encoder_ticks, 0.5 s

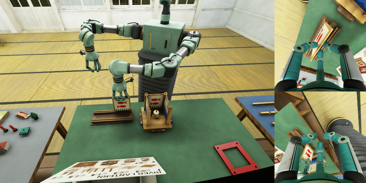R joints 104 66 -97 110 -120 114 34, 437 -370 250, 0 0 -100, -88 47 0, 22, tips 0 -19 147, 17 9 146, -16 9 146. L joints 83 -6 -84 62 -137 114 120, 536 -97 161, 0 0 -100, 1 100 0, 18, tips 0 18 146, 14 -8 147, -15 -8 147. Torso joints 384. Base. Camera 1023 265 763, -66 -33 -67, -44 90 0
3235,2801,942,3302,678,3346,2438,22,0,-19,147,17,9,146,-16,9,146,2996,1983,1096,2759,491,3345,3408,18,0,18,146,14,-8,147,-15,-8,147,384,0,0,2048

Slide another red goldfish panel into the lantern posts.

3236,2801,942,3302,678,3346,2438,22,0,-19,147,18,10,147,-17,9,146,2988,1982,1095,2758,488,3338,3411,1,0,8,147,7,-4,147,-7,-4,147,384,0,0,2048
